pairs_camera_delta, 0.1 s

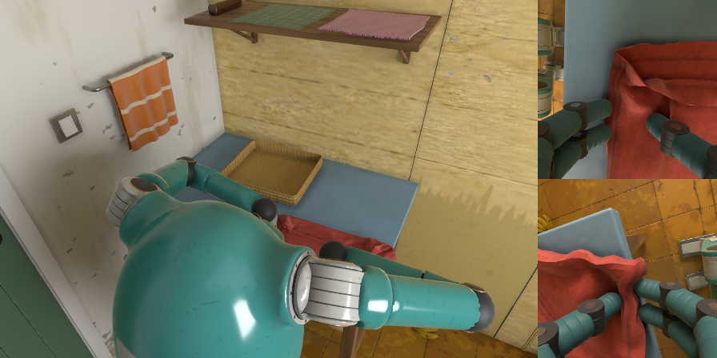R 204 362 1044, 19 74 64, -68 57 -46, 12, tips 0 -13 144, 12 14 145, -12 17 145. L 8 265 1180, 9 75 65, 40 -63 67, 28, tips 0 25 146, 12 -21 146, -12 -21 145. Base. Camera 1718, -4 -80 -60

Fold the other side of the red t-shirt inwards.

R: position x=+2 y=+0 z=+2 rotation rx=+0.1 ry=+0.3 rz=-0.1 grip=+11 thumb thumb_x=+0 thumb_y=-8 thumb_z=+1 index index_x=+0 index_y=+7 index_z=+1 middle middle_x=+0 middle_y=+4 middle_z=+1 | L: position x=+0 y=+2 z=+1 rotation rx=+0.0 ry=-0.1 rz=+0.1 grip=-9 thumb thumb_x=+0 thumb_y=-9 thumb_z=-3 index index_x=+0 index_y=+4 index_z=-1 middle middle_x=+0 middle_y=+4 middle_z=-1 | base forward=+0 left=+0 turn_left=+0.0
